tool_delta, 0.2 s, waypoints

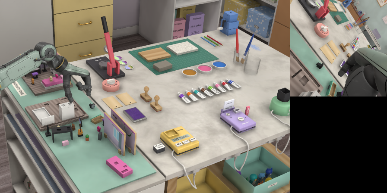R -221 1067 1702, 18 96 -20, 77 -1 63, 43, tips 19 14 149, 19 99 150, 8 53 90, -13 48 79. Camera 1951, 3 53 85, 100 -5 0

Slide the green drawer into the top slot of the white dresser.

R479530545497501491501t500500500i500501500m500499500r500500500
